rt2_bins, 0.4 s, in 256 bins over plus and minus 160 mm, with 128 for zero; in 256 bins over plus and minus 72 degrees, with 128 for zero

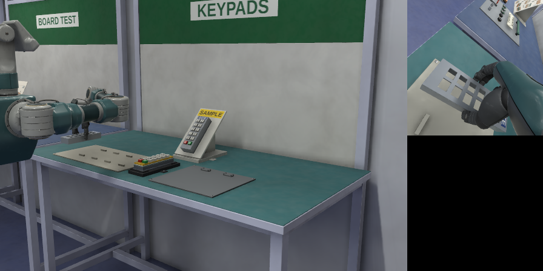R 516 268 902, 0 0 -100, 0 100 0, 52, tips 15 13 124, 23 81 125, 6 81 125, -10 41 57, -22 41 52. Base. Camera -648 -1428 1300, 76 62 -20, 64 -77 0

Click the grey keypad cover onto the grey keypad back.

0 130 46 141 128 128 128 155 128 128 128 128 128 128 128 128 128 128 128 128 128 129 127 128 128 128
